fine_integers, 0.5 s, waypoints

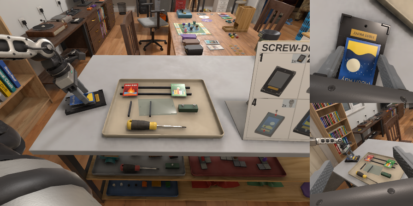R 375 -107 440, 24 96 -15, 97 -25 -5, 110. L 336 541 39, 26 -21 -94, -55 -83 4, 62. Base. Head 34 43. Camera 108 47 432, 60 41 -68, 57 -82 0
37487,-10659,43981,-15277,-11298,-12632,11000,33576,54091,3883,28472,-8455,4694,6181,0,0,0,6018,7496

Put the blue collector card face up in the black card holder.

37524,-10616,43978,-15276,-11295,-12629,11000,33576,54091,3083,28410,-8660,4676,5193,1,-1,-3,6029,7493
